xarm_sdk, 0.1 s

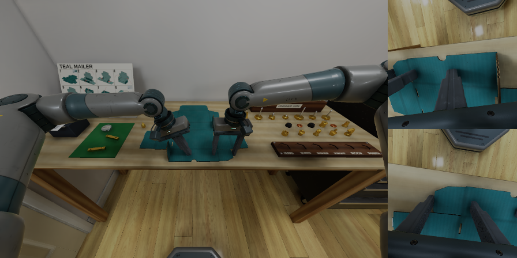R 500 -130 15, 0 5 -100, 0 100 5, 77. L 500 23 16, 0 -41 -91, 1 91 -41, 0. Base. Head 0 40. Camera 138 0 452, 76 0 -65, 0 -100 0
right.set_servo_cartesian([499.6, -130.2, 15.3, 177.3, -0.3, 179.8])
right.set_gripper_position(508)
left.set_servo_cartesian([499.8, 23.2, 15.9, -155.9, 0.1, 179.5])
left.set_gripper_position(0)
base.move(0.0, 0.0, 0.0)
head.move(-0.1, 40.2)

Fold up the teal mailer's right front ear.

right.set_servo_cartesian([500.6, -125.3, 29.3, 176.3, -0.3, 180.1])
right.set_gripper_position(499)
left.set_servo_cartesian([499.9, 22.7, 7.4, -156.2, -0.1, 179.5])
head.move(-0.1, 40.1)
